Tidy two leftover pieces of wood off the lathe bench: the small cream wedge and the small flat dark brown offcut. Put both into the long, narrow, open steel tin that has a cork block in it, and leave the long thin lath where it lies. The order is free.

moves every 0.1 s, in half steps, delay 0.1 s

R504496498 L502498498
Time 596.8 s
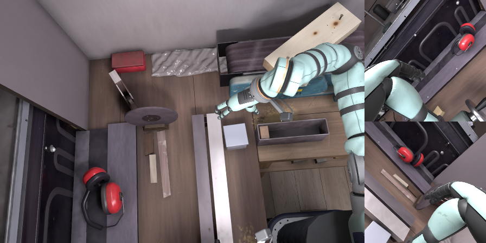C570 R517721336500600500400500494081t513490603i518589604m503590605e592718372 L499699241500600500600500506081t513510603i518411604m503411605e545666171

Re494508500
Re482518499 L504496498
Re476524499 L504496498
Re476526497
R492492500502496504500t500505501i500495501m500495500e474520495
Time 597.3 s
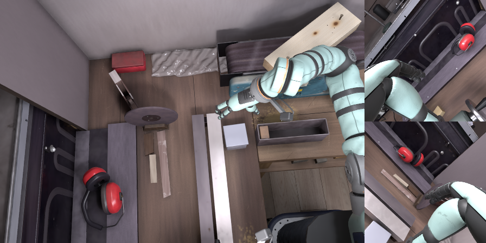C570 R518721336500600500400500494081t513490603i518589604m503590605e589722372 L499699241500600500600500506081t513510603i518411604m503411605e545666171

R472482505502488508500t500510501i500490501m500489500e472510496
R500498500500500500500t500511501i500487501m500488500 L502496500
Rt500512500i500489500m500488500
Rt500511500i500489500m500488500 L504496498
Rt500511500i500490500m500488500
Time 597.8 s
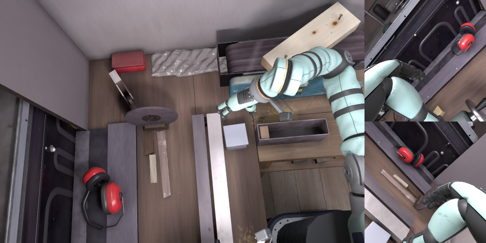C570 R517721337500600500400500494058t513504605i518574606m503575605e587724371 L499699241500600500600500506081t513510603i518411604m503411605e544667171

Rt500512500i500489500m500488500
Rt500511500i500495500m500495500
Rt500503500i500494500m500495500
Rt500503500m500496500
Rt500504499i500495499m500498499
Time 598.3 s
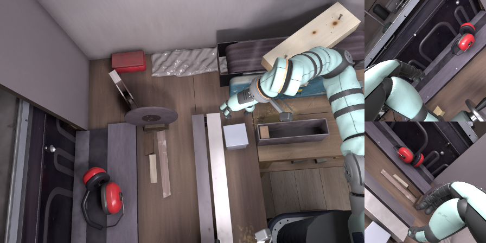C570 R517721337500600500400500494032t513517605i518561606m503562605e587724371 L498699241500600500600500506081t513510603i518411604m503411605e544667171

R504494498t500502500i500499500m500498500 L504494498
R506482498t501507499i500495499m500497500e522466503 L506482498e512478505
R506464498500500502500t501514497i500490498m500494499e538432502 L508464498500500502500e524452507
R508454498t500499500i500501500m500501500e536420502 L510452497e526442509
R508454498m500502500e528426501 L506454498e521448509
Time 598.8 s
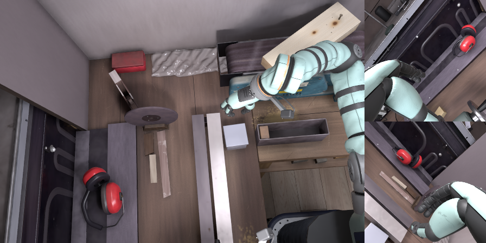C570 R517716337499600500400499494015t513527603i518552604m504556605e591716372 L499694241499600500600501506081t513510603i518411604m503411605e548661171

R502466498e518440499 L498468496e511460509
R496484498500500498500e508464500 L494486496500500498500e502480506
R494498498e502486500 L494498498e498496504
Le500502502
hold
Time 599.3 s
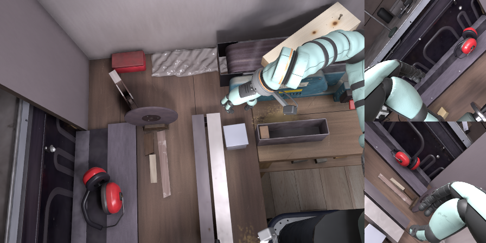C570 R517711337500600500400500494027t513520604i518559605m503559605e596703372 L498689241500600500600500506081t513510603i518411604m503411605e551652173

L506494496
hold
R504494498
R498494500
R490490505e492502500
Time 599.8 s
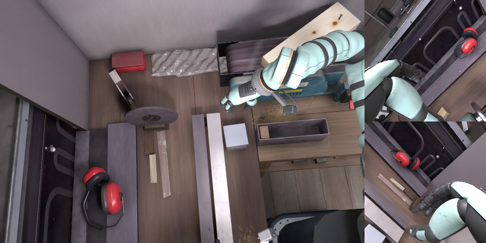C570 R517710337500600500400500494027t513520604i518559605m503559605e595703372 L499688241500600500600500506081t513510603i518411604m503411605e551652172

R484486509498500502500e484504499
R479482511496500502500e478502497
R473478513496500502500e470500496
R469474516496500502500e464500494
R465470518e466496494
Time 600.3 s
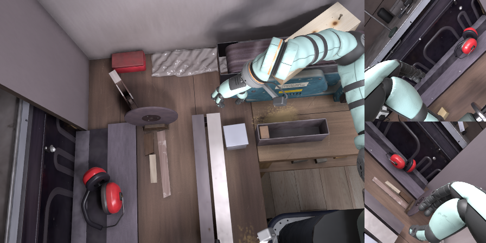C570 R511707340499600497400499494027t513520604i518559605m503559605e590703371 L499689241500600500600500506081t513510603i518411604m503411605e551652172

R463468520498500502500e464492492
R463462522e461488490
R465460522498500504500e459486488
R467456522e463484488
R473454523500502504500
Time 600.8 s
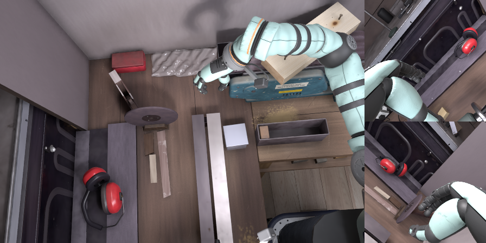C570 R500698347498600495400497494027t513520604i518559605m503559605e580700369 L498689241500600500600500506081t513510603i518411604m503411605e551652172

R477452523502504504500
R483454523502504504500e475476487
R487456521e485476489
R493460520502504504500e489476491
R497464518e489480491
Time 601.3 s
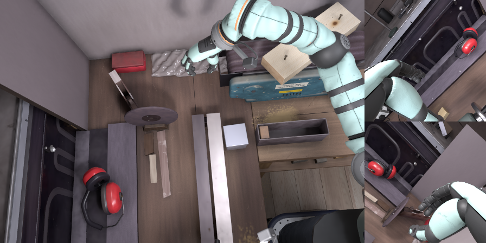C570 R494687354496600495400495496027t513520604i518559605m503559605e574693365 L499689241500600500600500506081t513510603i518411604m503411605e551652172

R499472514e492486492
R500478508500502502500e492490494
R502486504e498494498
Re496502498
hold
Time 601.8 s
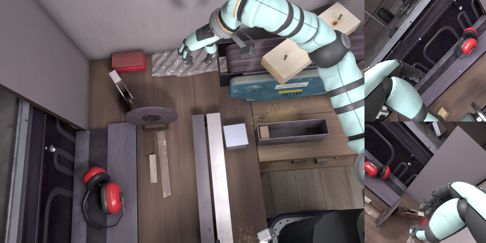C570 R493682357494600496400494498027t513520604i518559605m503559605e572689364 L499688241500600500600500506081t513510603i518411604m503411605e551652172

hold
L502496498
hold
hold
R506494496
R508492496
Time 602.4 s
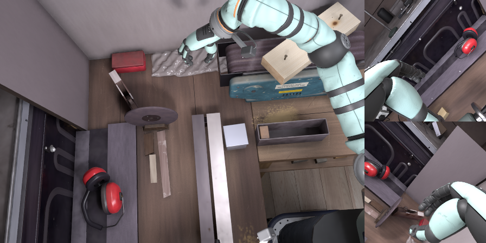C570 R493682357494600496400494498027t513520604i518559605m503559605e572689364 L498689241500600500600500506081t513510603i518411604m503411605e551652173

hold
hold
R502496496
R500496496
R492492492504498504500
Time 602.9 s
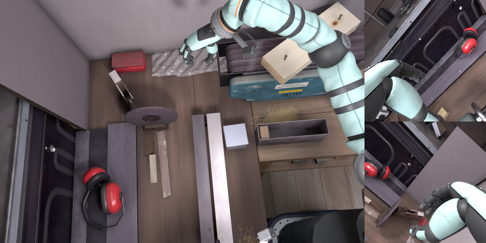C570 R494681357494600496400494498027t513520604i518559605m503559605e572689364 L499689241500600500600500506081t513510603i518411604m503411605e551652173

R477488485507494512500
R461484476509490518500e457522488
R446480471511486521500e439532479
R434478465511486527500e424538470
R426480464510488534500e418552460 Le498502504
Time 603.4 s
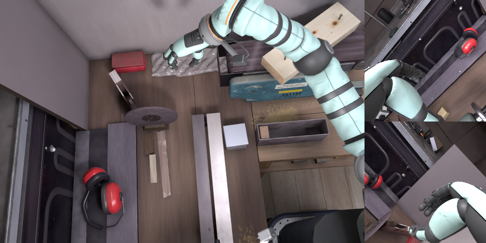C570 R483678352480598502403481489027t513520604i518559605m503559605e563693361 L499689241500600500600500506081t513510603i518411604m503411605e551652172

R422484468508492536500e413558449
R423496474504496532500e412566435
R421514480499500528500e416572420
R421544486497506522500e421582406
R423578492495512510500e432582395
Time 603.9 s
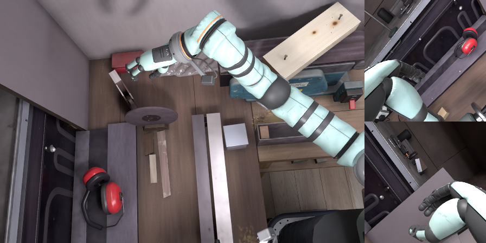C570 R459678346453588504412455483027t513520604i518559605m504559605e540708346 L498689241500600500600500506081t513510603i518411604m503411605e551652173

R429616490492514498500e446582389
R439650481491514488500e460580382
R454674470493512476500e476574381
R472692455494510468500e488566384
R489694443498506464500e498558392
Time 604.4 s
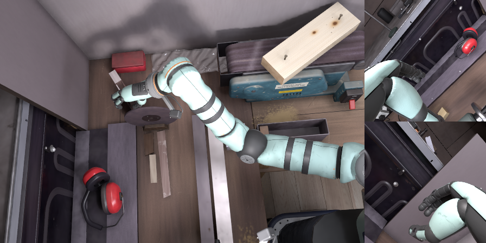C570 R442718341463593500407463497027t513520604i518559605m504559605e527730316 L498689241500600500600500506081t513510603i518411604m503411605e551652173

R506684434500502462500e507546403
R520662433502498464500e512536419
R527630438502496468500e515526437
R525596451503494476500e512518455
R518558469501496484500e507510474
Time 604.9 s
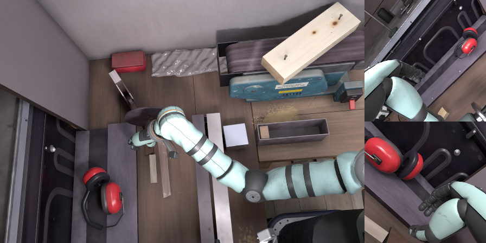C570 R446763325493600499400493496027t513520604i518559605m504559605e529742291 L499689241500600500600500506081t513510603i518411604m503411605e551652173

R509522485e501502490
R504502496
R504496500502500500500
hold
hold
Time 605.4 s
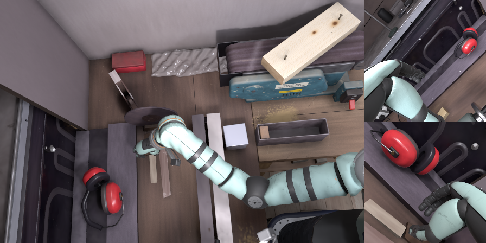C570 R448768322498600500400498494027t513520604i518559605m504559605e530744287 L499689241500600500600500506081t513510603i518411604m503411605e551652173

R502510500
R500530498
R500546498
R498556498
R500550498
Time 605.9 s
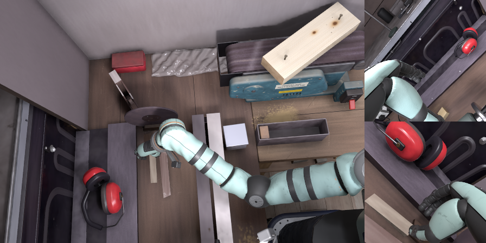C570 R447777322499600500400499495027t513520604i518559605m504559605e531747288 L498689241500600500600500506081t513510603i518411604m503411605e551652173

R502538498
R502526498
R502520498
R500510498
R498504498
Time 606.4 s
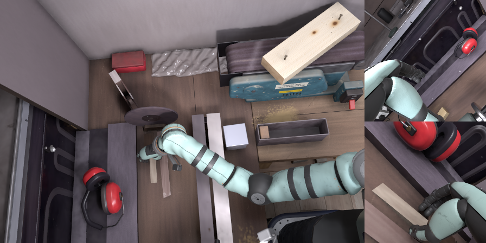C570 R447786322498600500400498495027t513520604i518559605m504559605e534751290 L499689241500600500600500506081t513510603i518411604m503411605e551652173

R496500498
R498500498t500501500i500499500
R500500498t500505500i500495500m500496500
R502500500
R504500500t500505500i500495500m500496500
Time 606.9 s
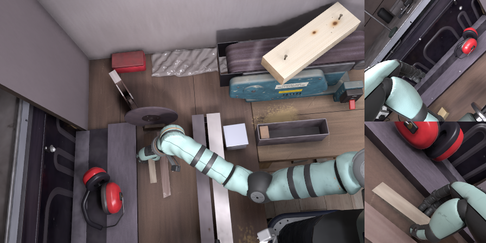C570 R445788322498600500400498494022t513522604i518556605m504557605e533751291 L498689241500600500600500506081t513510603i518411604m503411605e551652173

Rt500499500m500495500
Rt500503499m500499499
Rt500508498i500495498m500498499
Rt501514496i500492497m500498498
Rm500497499
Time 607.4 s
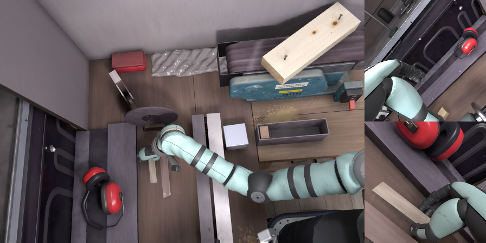C570 R446788322498600500400498494019t513523604i518553605m503555605e533751291 L499689241500600500600500506081t513510603i518411604m503411605e551652173

Rt501514496m500496499
Rt501513497i499492498
hold
hold
R510484495504502498500
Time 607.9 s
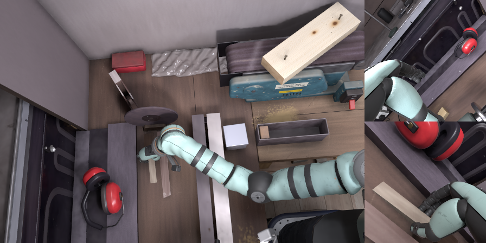C570 R446788322498600500400498494018t513524604i518553605m503555605e533751291 L499689241500600500600500506081t513510603i518411604m503411605e551652173

R520466491508506494500t501511497i500493498m500497499
R535452488513512489500t501509497i500494498
R553444487517518483500t501508498m500498499
R572436490519526479500t501507498i500495498e514506461
R584432496521534475500t501509498i500494498e517512475
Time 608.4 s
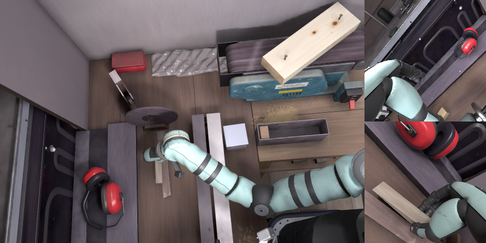C570 R455777320509599510401508506018t513524604i518554605m503555605e535751282 L498689241500600500600500506081t513510603i518411604m503411605e551652173

R590436503521542473500t501512497i499493498m500497499e511510481
R593440511519546473500t501513497i499492498m500496499e505506488
R595444515517546473500e502502494
R597446519515548473500e500496498
R599450523513550473500t500511497e496494500
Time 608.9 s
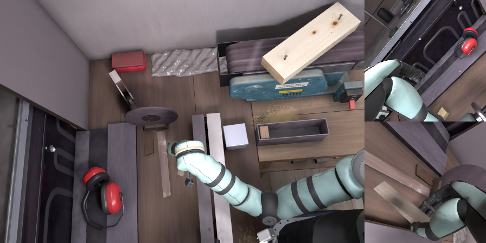C570 R481762322537591517415526546018t513524604i517554605m503555605e538754277 L498689241500600500600500506081t513510603i518411604m503411605e551652173

R602452527511552475500t500509497i500493498m501497499e494492502
R600456529511552475500t500507498i500494498e492492506
R600460531511552473500t500506498i500495498m500498499e492492506
R602466533509552474500t500507498i500495499e492488500
R604468534509552476500t501510497i500494498m500497499e492488498
